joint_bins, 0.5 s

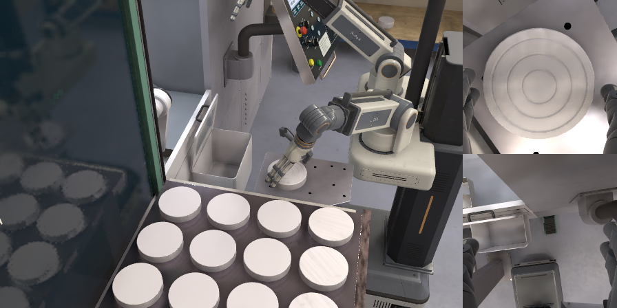R joints 0 127 201 0 -105 96, 637 -170 1220, 36 0 -93, -9 -99 -4, 126, tips 0 -75 146, 12 74 147, -12 74 147. L joints 58 113 13 20 -112 4, 325 470 1015, 27 -17 -95, -57 -82 -1, 126, tips 0 75 145, 12 -74 147, -12 -73 147. Torso joints 570. Camera 186 1605 2043, 21 -73 -65, -97 -26 -2

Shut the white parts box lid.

128 128 128 128 128 128 255 128 128 128 128 128 128 128 128 128 97 146 129 140 145 192 255 128 128 128 128 128 128 128 128 128 128
